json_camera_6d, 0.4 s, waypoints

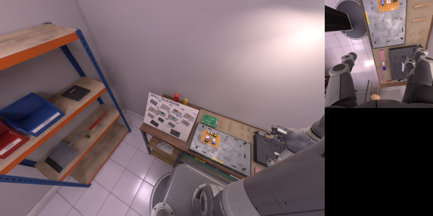R 557 214 542, 0 62 79, 63 -61 48, 130, tips 0 -77 180, 30 99 175, 0 76 181, -30 98 175. Base. Head 28 52. Camera 1742, 0 -62 -79
{"arm": {"position": [0.557, 0.214, 0.542], "rotation": [-0.775, -0.497, 0.389, 0.632, -0.611, 0.477], "gripper": 0.130, "thumb": [0.000, -0.077, 0.180], "index": [0.030, 0.099, 0.175], "middle": [0.000, 0.076, 0.181], "ring": [-0.030, 0.098, 0.175]}, "base": [0.000, 0.000, 0.000], "head": [0.488, 0.907]}

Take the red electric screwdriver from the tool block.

{"arm": {"position": [0.555, 0.212, 0.543], "rotation": [-0.775, -0.497, 0.389, 0.632, -0.611, 0.477], "gripper": 0.152, "thumb": [0.000, -0.088, 0.176], "index": [0.030, 0.087, 0.178], "middle": [0.000, 0.086, 0.178], "ring": [-0.030, 0.087, 0.178]}, "base": [0.000, 0.000, 0.000], "head": [0.485, 0.907]}
